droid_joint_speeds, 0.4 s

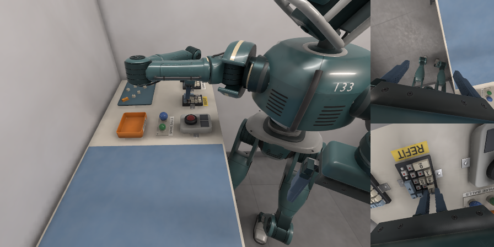R joints 95 53 95 139 100 88 49, -57 -467 60, 8 -10 -99, 88 48 3, 14. L joints 119 26 -92 96 -63 97 -108, 411 69 276, 0 0 -100, 0 -100 0, 110. Torso joints 374. Base. Camera 633 -68 586, -63 -39 -67, -50 87 -3

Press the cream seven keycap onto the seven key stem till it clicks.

[0.00, 0.00, 0.01, 0.01, 0.01, 0.00, -0.01, 0.89, 0.00, 0.00, 0.00, 0.00, 0.00, 0.00, 0.00, 0.00, 0.000, 0.000, 0.000, 0.000]
